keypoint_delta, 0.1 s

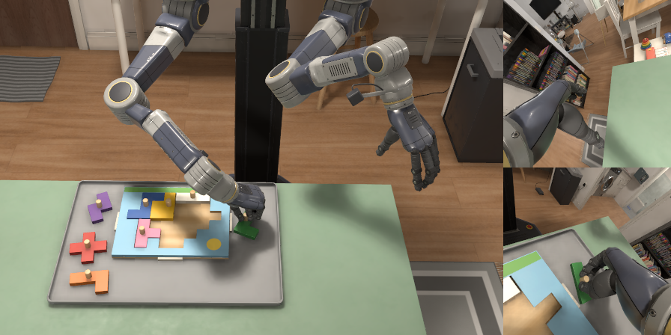R 16 1158 968, 0 100 0, 92 0 40, 6, tips 15 34 125, 24 55 126, 6 54 126, -10 40 61, -21 40 54. L 334 871 866, 0 100 0, -58 0 82, 96, tips 15 12 123, 21 -106 124, 4 -106 125, -13 -107 122, -28 -104 102. Base. Camera 1990, 2 71 70, 100 -3 0

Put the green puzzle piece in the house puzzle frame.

R500482500505501501495501497t501511497i499494498m500496498r500500498l500500498 L500500500 B500500500
